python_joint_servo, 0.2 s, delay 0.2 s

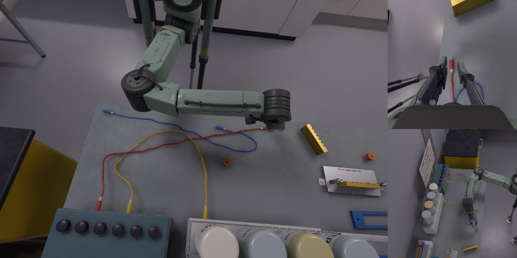R joints 31 97 -78 104 116 -77 -9, 636 287 82, -16 45 -88, 98 -6 -21, 23. Torso joints 611. Base. Camera 887 -87 697, -39 12 -91, 14 99 7
arm.servo_j([0.542, 1.689, -1.358, 1.820, 2.022, -1.338, -0.162])
arm.gripper.move(0.023)
torso.move(0.611)
base.move(0.000, 0.000, 0.000)

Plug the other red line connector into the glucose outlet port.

arm.servo_j([0.555, 1.684, -1.375, 1.842, 2.014, -1.318, -0.159])
